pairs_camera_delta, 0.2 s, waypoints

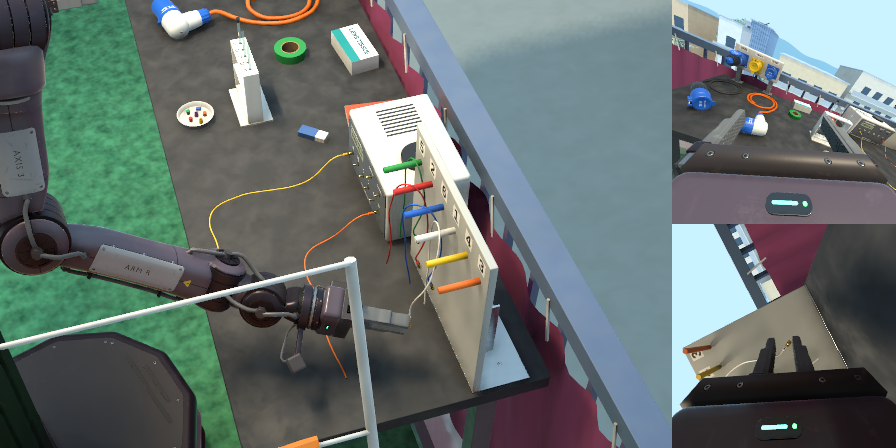R 95 150 1550, 98 18 6, -12 34 93, 24. L -484 -455 1997, 94 -21 25, 32 48 -82, 110. Base. Camera 2186, -2 -66 -75

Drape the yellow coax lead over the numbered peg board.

R: position x=-21 y=-15 z=+4 rotation rx=-11.4 ry=-9.2 rz=-1.7 | L: position x=+1 y=+0 z=+0 rotation rx=+0.0 ry=-0.1 rz=+0.1 | base forward=+0 left=+0 turn_left=+0.0
